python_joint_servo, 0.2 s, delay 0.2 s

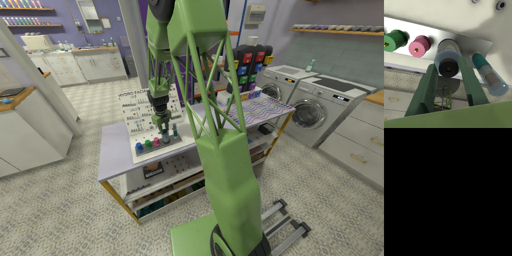R joints -16 24 122 0 34 -21, 653 175 955, 0 0 -100, 61 -80 0, 36. Torso joints 564. Base. Head -16 40. Camera 22 172 1495, 74 -21 -64, -27 -96 0
arm.servo_j([-0.288, 0.422, 2.133, -0.003, 0.586, -0.360])
arm.gripper.move(0.036)
torso.move(0.564)
base.move(0.000, 0.000, 0.000)
head.move(-0.273, 0.697)

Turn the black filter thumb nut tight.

arm.servo_j([-0.287, 0.421, 2.134, 0.000, 0.584, -1.021])
head.move(-0.274, 0.697)
